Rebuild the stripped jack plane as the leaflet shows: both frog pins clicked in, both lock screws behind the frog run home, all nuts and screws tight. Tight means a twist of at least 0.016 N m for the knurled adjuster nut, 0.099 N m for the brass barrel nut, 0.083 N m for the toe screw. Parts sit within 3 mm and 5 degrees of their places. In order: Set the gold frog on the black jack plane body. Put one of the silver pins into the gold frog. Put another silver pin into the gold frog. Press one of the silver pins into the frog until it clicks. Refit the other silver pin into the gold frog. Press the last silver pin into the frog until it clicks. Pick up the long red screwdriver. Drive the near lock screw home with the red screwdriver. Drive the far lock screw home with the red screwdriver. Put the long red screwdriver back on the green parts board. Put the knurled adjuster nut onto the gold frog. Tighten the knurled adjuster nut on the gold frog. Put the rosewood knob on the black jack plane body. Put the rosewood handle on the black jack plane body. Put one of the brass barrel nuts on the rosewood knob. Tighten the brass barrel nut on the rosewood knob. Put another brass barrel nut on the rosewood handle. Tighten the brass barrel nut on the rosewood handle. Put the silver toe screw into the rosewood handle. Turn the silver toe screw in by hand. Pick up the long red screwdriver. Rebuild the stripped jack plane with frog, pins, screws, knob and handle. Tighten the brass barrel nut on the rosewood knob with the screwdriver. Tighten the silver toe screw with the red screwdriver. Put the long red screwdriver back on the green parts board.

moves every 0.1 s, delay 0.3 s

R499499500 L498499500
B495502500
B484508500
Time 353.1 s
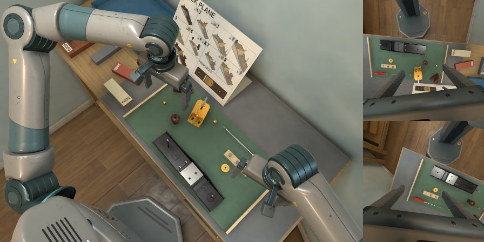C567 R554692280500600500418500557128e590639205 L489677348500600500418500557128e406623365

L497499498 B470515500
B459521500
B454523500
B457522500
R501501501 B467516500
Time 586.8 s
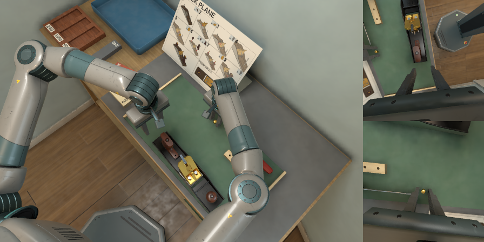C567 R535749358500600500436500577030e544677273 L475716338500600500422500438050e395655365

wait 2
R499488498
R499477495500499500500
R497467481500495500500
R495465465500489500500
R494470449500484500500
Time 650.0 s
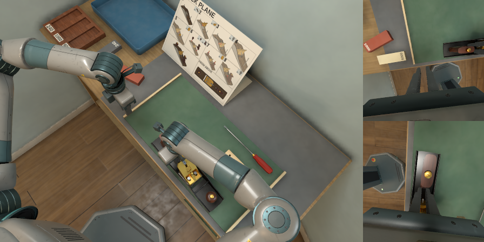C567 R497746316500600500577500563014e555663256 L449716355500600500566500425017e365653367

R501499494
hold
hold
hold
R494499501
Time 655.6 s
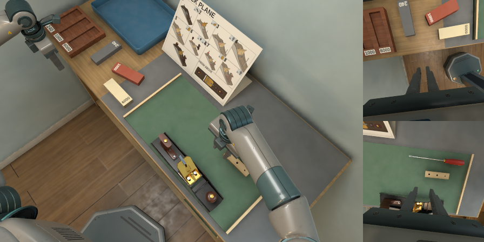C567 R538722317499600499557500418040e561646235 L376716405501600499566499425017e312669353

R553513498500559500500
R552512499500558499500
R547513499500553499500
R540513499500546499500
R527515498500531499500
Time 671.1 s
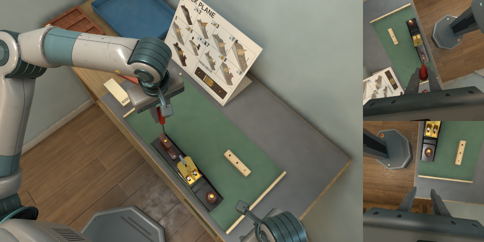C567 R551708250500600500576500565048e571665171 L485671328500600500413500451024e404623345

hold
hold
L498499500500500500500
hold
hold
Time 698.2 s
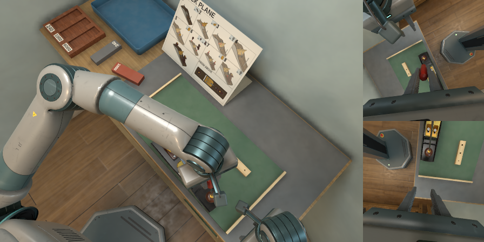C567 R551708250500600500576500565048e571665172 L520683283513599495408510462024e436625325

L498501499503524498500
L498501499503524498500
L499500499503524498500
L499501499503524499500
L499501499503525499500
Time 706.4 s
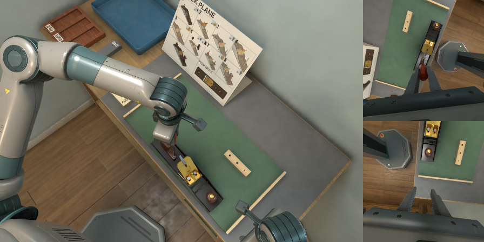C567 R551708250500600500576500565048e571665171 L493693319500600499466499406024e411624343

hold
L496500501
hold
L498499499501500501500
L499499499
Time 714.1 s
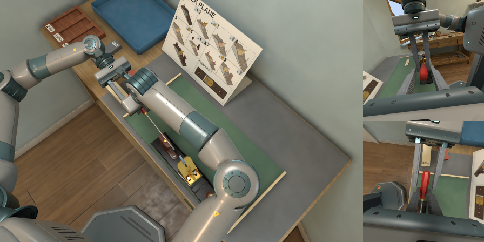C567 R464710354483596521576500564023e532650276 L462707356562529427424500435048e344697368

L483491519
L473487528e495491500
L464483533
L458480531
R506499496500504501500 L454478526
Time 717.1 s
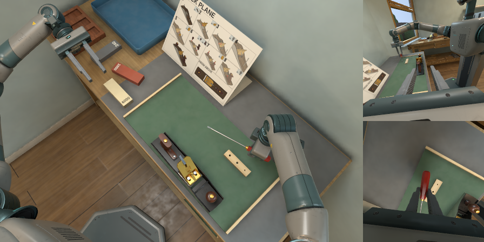C567 R569734319497600503444501417023e564652233 L427692377562529427424500435048e329689363

R504523497
R500511499
R499505499500500500500
hold
hold
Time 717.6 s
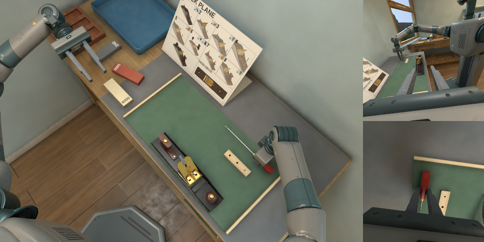C567 R577750317499600501424500435023e566660233 L427692377562529427424500435048e329689363

hold
L501499499
hold
L503499499
L503499498
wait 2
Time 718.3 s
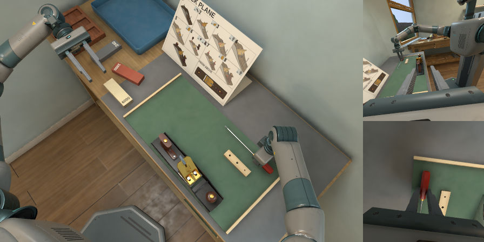C567 R577750317499600501424500435023e566661234 L427692377562529427424500435048e329689363

hold
R500500499500500500500
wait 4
R500499499
hold
hold
hold
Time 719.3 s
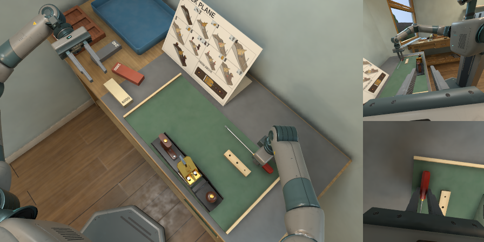C567 R577750317499600500424500435023e566661234 L427692377562529427424500435048e329689364

R500499498500500500523
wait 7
R500500499
hold
hold
R500499499501500500500
hold
hold
hold
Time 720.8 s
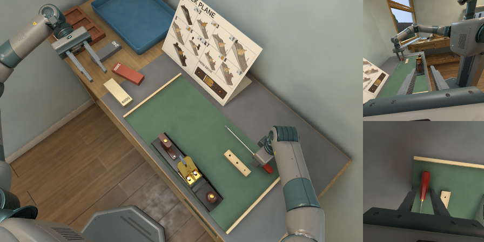C567 R577750317499600500424500435046e566661234 L427692377562529427424500435048e329689363

R500492499
R500483498
R500468495
R499457489
R499452480
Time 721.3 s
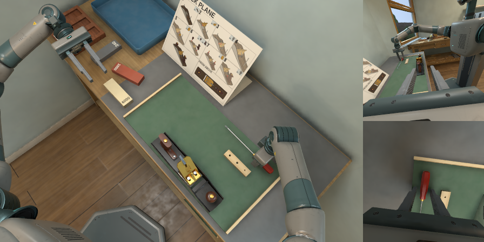C567 R577750317499600501424500435046e566661233 L427692377562529427424500435048e329689363

R498454471
R499460467
R498466468
R499475475
R499482482
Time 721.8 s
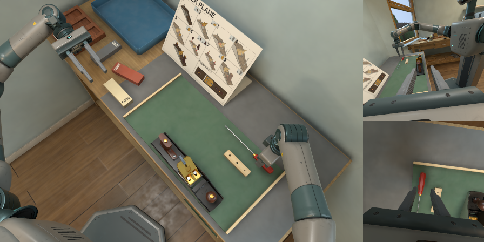C567 R577734312500600501424501435046e567653226 L427692377562528427424500435048e329689363

R499490490
hold
hold
L500498499
hold
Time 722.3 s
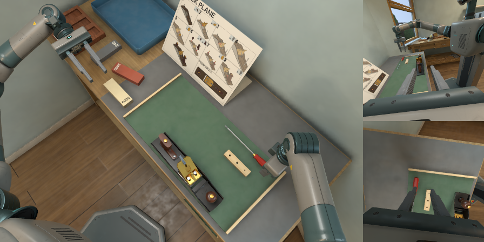C567 R576724302499600502424501435046e568648216 L427692376562529427424500435048e329689364

hold
hold
hold
hold
hold
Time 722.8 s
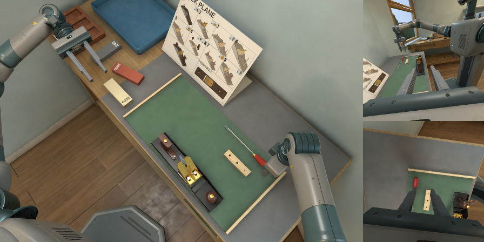C567 R576724302499600501424500435046e568648216 L427692377562529427424500435048e329689364

hold
hold
hold
hold
hold
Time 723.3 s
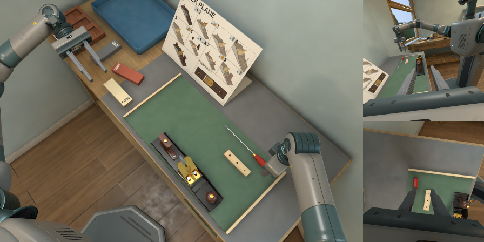C567 R576724302499600501424500435046e568648216 L427692377562529427424500435048e329689364

done
